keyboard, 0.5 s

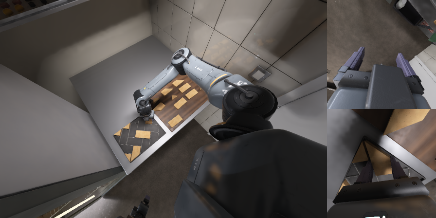R -113 811 265, 0 100 0, 100 0 -9, 51. L -117 805 -279, 0 100 0, 43 0 90, 94. Base. Head -64 67. Camera 842, 0 92 39, 100 0 0

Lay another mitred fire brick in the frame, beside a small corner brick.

R> a1 r1 z18
